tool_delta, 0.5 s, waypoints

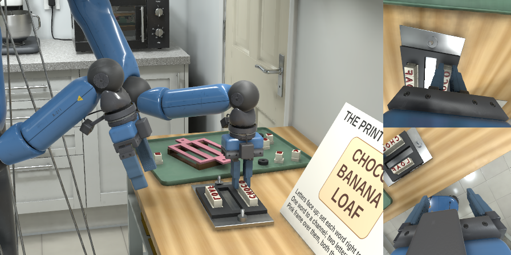R -99 512 1263, 34 94 -4, -12 0 -99, 94. L 125 621 1478, 0 100 0, 98 0 22, 19. Base. Camera 661, 0 31 95, 100 0 0

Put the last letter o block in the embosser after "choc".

R499501500 L500500502500500500515 B500500500
